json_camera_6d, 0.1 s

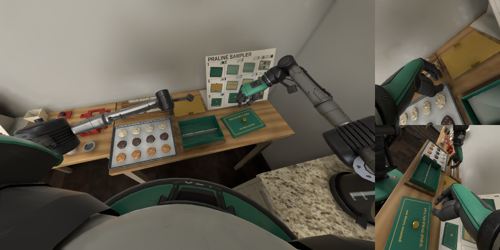R 276 -96 621, 0 57 82, -100 3 -2, 2, tips 15 34 124, 16 59 125, 6 43 74, -10 40 66, -22 39 60. L -92 -75 678, -1 53 85, 21 83 -52, 15, tips 15 -32 124, 24 -62 125, 7 -62 126, -10 -40 66, -21 -39 60. Base. Head 8 56. Camera 610, 0 -56 -83
{"right": {"position": [0.276, -0.096, 0.621], "rotation": [0.039, 0.821, -0.570, -0.999, 0.031, -0.024], "gripper": 0.002, "thumb": [0.015, 0.034, 0.124], "index": [0.016, 0.059, 0.125], "middle": [0.006, 0.043, 0.074], "ring": [-0.010, 0.040, 0.066], "little": [-0.022, 0.039, 0.060]}, "left": {"position": [-0.092, -0.075, 0.678], "rotation": [0.977, -0.176, 0.120, 0.212, 0.827, -0.521], "gripper": 0.015, "thumb": [0.015, -0.032, 0.124], "index": [0.024, -0.062, 0.125], "middle": [0.007, -0.062, 0.126], "ring": [-0.010, -0.040, 0.066], "little": [-0.021, -0.039, 0.060]}, "base": [0.000, 0.000, 0.000], "head": [0.139, 0.971]}

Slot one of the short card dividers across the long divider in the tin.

{"right": {"position": [0.276, -0.096, 0.621], "rotation": [0.039, 0.821, -0.570, -0.999, 0.032, -0.023], "gripper": 0.002, "thumb": [0.015, 0.033, 0.124], "index": [0.016, 0.059, 0.125], "middle": [0.007, 0.043, 0.075], "ring": [-0.010, 0.041, 0.066], "little": [-0.021, 0.039, 0.060]}, "left": {"position": [-0.139, -0.096, 0.697], "rotation": [0.975, -0.181, 0.127, 0.220, 0.817, -0.533], "gripper": 0.015, "thumb": [0.015, -0.032, 0.124], "index": [0.024, -0.062, 0.125], "middle": [0.007, -0.062, 0.126], "ring": [-0.010, -0.040, 0.065], "little": [-0.021, -0.039, 0.060]}, "base": [0.000, 0.000, 0.000], "head": [0.138, 0.971]}
